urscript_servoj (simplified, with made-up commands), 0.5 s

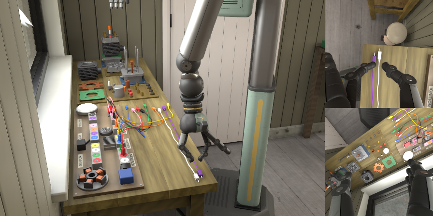R joints 127 -2 -118 79 -68 42 80, 546 39 454, 0 0 -100, 0 100 0, 126, tips 0 -75 145, 23 74 147, 0 74 147, -23 74 147. L joints 25 102 -98 106 -25 -20 -62, 93 654 70, -13 28 -95, 90 44 0, 13, tips 0 16 144, 23 -102 129, 0 -15 147, -23 -102 130. Torso joints 910. Base. Camera -32 1587 686, 22 -88 -43, -97 -24 -1
right: servoj([2.2231, -0.0392, -2.0671, 1.3794, -1.1878, 0.7364, 1.3969])
right: rq_move(0)
right: set_thumb([0.000, -0.075, 0.145])
right: set_index([0.023, 0.074, 0.147])
right: set_middle([0.000, 0.074, 0.147])
right: set_ring([-0.023, 0.074, 0.147])
left: servoj([0.4334, 1.7784, -1.7052, 1.8466, -0.4421, -0.3562, -1.0884])
left: rq_move(229)
left: set_thumb([0.000, 0.016, 0.144])
left: set_index([0.023, -0.102, 0.129])
left: set_middle([0.000, -0.015, 0.147])
left: set_ring([-0.023, -0.102, 0.130])
set_torso([0.910])
set_base([0.000, 0.000, 0.0000])

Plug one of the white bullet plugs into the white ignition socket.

right: servoj([2.2229, -0.0411, -2.0680, 1.3767, -1.1879, 0.7375, 1.3959])
left: servoj([0.4249, 1.6457, -1.6834, 1.7872, -0.6126, -0.6046, -0.9504])
left: rq_move(215)
left: set_thumb([0.000, 0.020, 0.144])
left: set_index([0.023, -0.102, 0.130])
left: set_middle([0.000, -0.018, 0.147])
set_base([0.000, 0.000, -0.0001])
